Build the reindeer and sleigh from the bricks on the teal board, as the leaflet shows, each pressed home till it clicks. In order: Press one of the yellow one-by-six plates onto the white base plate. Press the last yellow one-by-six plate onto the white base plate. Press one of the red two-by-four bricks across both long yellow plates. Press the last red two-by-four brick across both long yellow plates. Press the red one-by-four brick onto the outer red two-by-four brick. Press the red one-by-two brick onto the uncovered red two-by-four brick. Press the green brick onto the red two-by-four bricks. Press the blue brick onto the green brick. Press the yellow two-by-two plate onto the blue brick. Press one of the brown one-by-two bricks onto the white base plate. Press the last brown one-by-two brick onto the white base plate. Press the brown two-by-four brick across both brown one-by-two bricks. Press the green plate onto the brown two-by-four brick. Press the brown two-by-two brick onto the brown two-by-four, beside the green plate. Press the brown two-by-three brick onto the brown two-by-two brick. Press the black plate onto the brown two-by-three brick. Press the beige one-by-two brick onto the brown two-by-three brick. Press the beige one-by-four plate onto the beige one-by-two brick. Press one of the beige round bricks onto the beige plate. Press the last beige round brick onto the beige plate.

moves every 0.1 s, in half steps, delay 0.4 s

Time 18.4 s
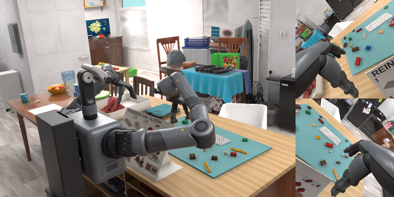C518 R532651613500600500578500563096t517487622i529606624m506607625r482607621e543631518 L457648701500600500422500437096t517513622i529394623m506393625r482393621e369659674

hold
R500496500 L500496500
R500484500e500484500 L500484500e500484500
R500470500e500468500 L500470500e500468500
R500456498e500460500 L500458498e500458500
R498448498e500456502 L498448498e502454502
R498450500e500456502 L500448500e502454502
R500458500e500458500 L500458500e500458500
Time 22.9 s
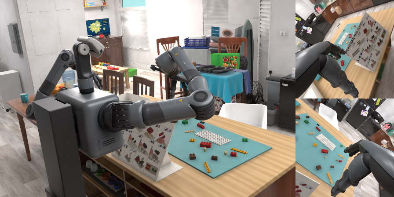C518 R532622613500600500578500563096t517487622i529606624m506607625r482607621e543602518 L409620674500600500400500495096t517513622i529394623m506406624r483400622e338639642

Lm500502493
Lm500501495r500500494
L502498500500502500500t500497501i499508502m500500496r500499496
L507490507498510500500t500492502i499513502e493478507
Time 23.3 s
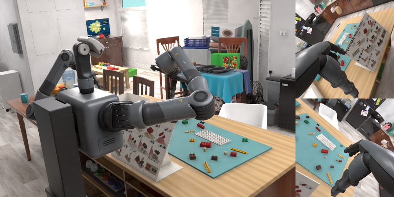C518 R532622613500600500578500563096t517487622i529606623m506607625r482607621e543602518 L409620674500600500400500495071t517513622i529395624m506456580r487460573e338639642

L515484515498518500500t500488501i499515498e487456511
L520488522500524500500t500489501i499511495e489446513
L526494527500530498500t500490497i499510489e496448518
L527498529500530498500t500489491i499511487e509458527
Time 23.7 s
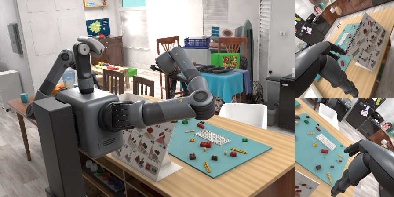C518 R532622613500600500578500563096t517487622i529606623m506607625r482607621e543602518 L409619675500600500400500498064t517510623i528403625m506456575r487460567e338637643

L525502531500530500500t500488485i499510490e515466532
L525504531500530500500t500489487i499510495
L525504529502530500500t500490492i499508498
L525504529502530500500t500492498i500503500
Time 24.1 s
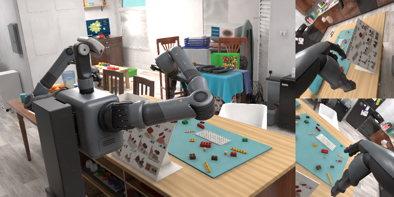C518 R532622613500600500578500563096t517487622i529606624m506607625r482607621e543602518 L414617681500600499402500519039t517494621i527420614m506456575r487459567e337626648

L525506529500530498500t500496499i499505499m500500499r500500499
L525508529500530498500t500501500i500501500
L525508529502530500500t500498500
L525508529502530500500t500499500i500501500
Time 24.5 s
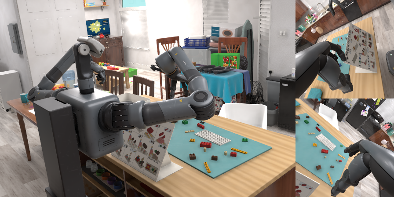C518 R532622613500600500578500563096t517487622i529606623m506607625r482607621e543602518 L420618687500600499409500541020t517480608i526430609m506456575r487459567e342618655

L526510527500532500500t501494498i500506497m500500498r500500498
L526510527500532500500t500500499i500500499m500500501r500501500
L528512527500530500500t500499500i500497501m500500501r500500501
L526512527500530498500
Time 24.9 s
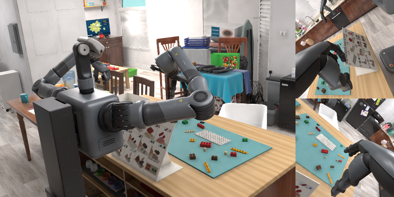C518 R532622613500600500578500563096t517487622i529606624m506607625r482607621e543602518 L426620694500600499421500562017t517478608i526432609m506456574r487459566e348609661

L525512529502530498500
L523514528502530500500
L524516526502530500500e579414498
L526518527502530498500
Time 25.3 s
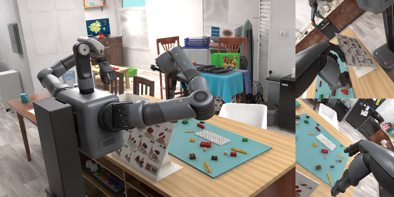C518 R532622613500600500578500563096t517487622i529606624m506607625r482607621e543602518 L431622699499600499436501577016t518476607i526432608m506456575r487460566e354598664

L522522524500528500500
L514522517500522500500
L509518509500516498500
L502510504
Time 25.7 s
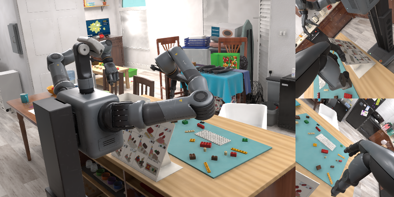C518 R532622613500600500578500563096t517487622i529606623m506607625r482607621e543602518 L436626705499600499456500590016t518476607i526431609m506456575r487459567e369578665

L500502500502502500500
hold
hold
L500500500
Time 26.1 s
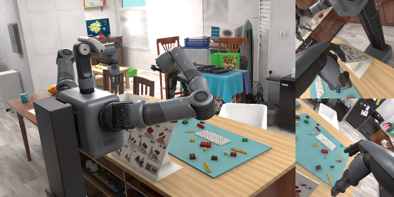C518 R532622613500600500578500563096t517487622i529606624m506607625r482607621e543602518 L439630709500600499470501595016t518476607i526431609m506456575r487459567e383574666

B500500497
B501500492
B502500485
B502500479
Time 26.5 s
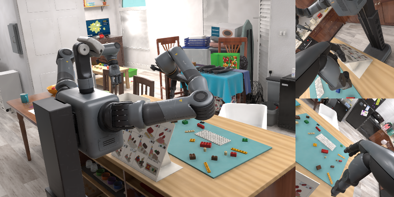C518 R532622613500600500578500563096t517487622i529606624m506607625r482607621e543602518 L439630709500600500470500595016t518476607i526431609m506456575r487459567e383574666

L504500498 B503500474
R502500496 B504500469
B504500464
B505500459
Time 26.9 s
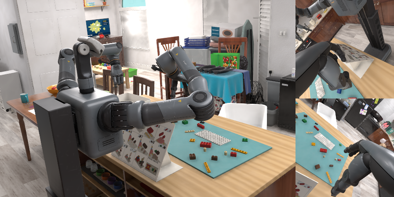C518 R535622609500600500580500560096t517487622i529606624m506607625r482607621e542602514 L445630709500600500474500596016t518476607i526431609m506456575r487459567e387574668

B506500454
L502498498500502500500 B506500449
B506500445
B507500441
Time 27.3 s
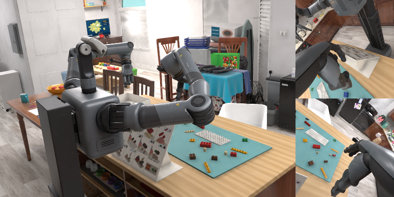C518 R542622597500600500586500551096t517487622i529606623m506607625r482607621e539602501 L463630706500600500484500599016t518476607i526431609m506456575r487459567e401574672

L500500498 B508500437
R500500498 B508499433
B509499429
B509499427
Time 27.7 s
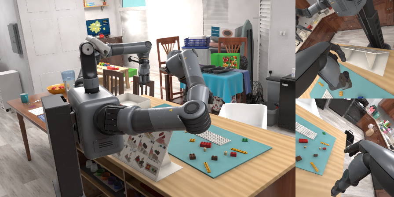C518 R549622581500600500593500538096t517487622i529606623m506607625r482607621e533602489 L487630699500600500499500600016t518476607i526431609m506456575r487459567e418573674

B509499425
L500498498 B510499421
R498498498 B510499419
B510499418
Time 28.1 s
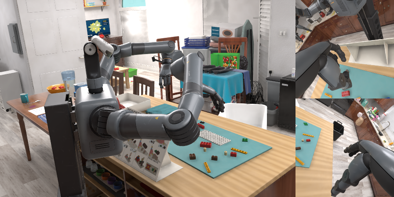C518 R555622552500600500599500515096t517487622i529606623m506607625r482607621e516602464 L523630682500600500523500597016t518476607i526431609m506456575r487459567e453573673

B510499416
B510499416
B510499416
B510499416
